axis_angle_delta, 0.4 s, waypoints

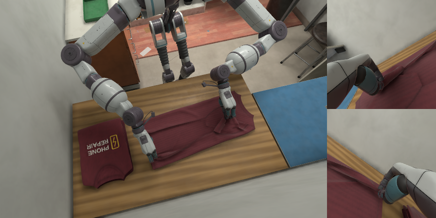R 780 -474 850, 34 0 -94, 94 -3 34, 0, tips 22 53 151, 29 70 154, 6 66 152. L 737 6 858, 42 -1 -91, -91 3 -42, 0, tips 17 -54 150, 26 -69 154, 6 -67 153. Base. Camera 951 -431 1801, -39 11 -92, 38 92 -5

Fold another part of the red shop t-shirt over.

right position: -1.0 -0.1 -0.7; rotation: 0.10 1.00 0.00 3.6; thumb: 0.5 2.9 -1.4; index: 0.0 -2.4 -1.0; middle: 0.0 -0.6 -0.3
left position: -1.2 -0.1 -0.9; thumb: 0.8 -2.8 -1.3; index: 0.3 2.1 -0.9; middle: 0.0 0.8 -0.4
base: 0.0 0.0 0.0
